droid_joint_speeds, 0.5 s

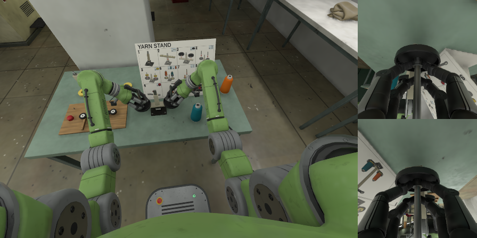R joints -2 6 55 53 84 -126 -112, 586 -22 82, 11 63 -77, -99 17 -1, 14, tips 18 -14 145, 18 15 145, -18 5 145, -18 -5 145. L joints 10 5 58 50 91 -134 -113, 586 119 83, 14 -63 -76, 98 21 0, 15, tips 19 15 145, 18 -15 146, -18 -5 146, -18 5 146. Torso joints 576. Base. Camera 103 -8 649, 53 -7 -85, -12 -99 0

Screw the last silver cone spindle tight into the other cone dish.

[-0.01, -0.12, 0.05, 0.12, -0.13, 0.11, 0.12, 1.00, 0.000, 0.000, 0.000, -0.002, -0.002, -0.001, 0.000, 0.000, 0.000, 0.000, 0.000, 0.000, 0.00, 0.11, -0.03, -0.14, 0.11, -0.13, -0.08, 1.00, -0.001, -0.001, -0.002, -0.001, 0.005, -0.003, 0.000, 0.002, -0.002, 0.000, -0.004, -0.006, 0.000, 0.000, 0.000, 0.000]
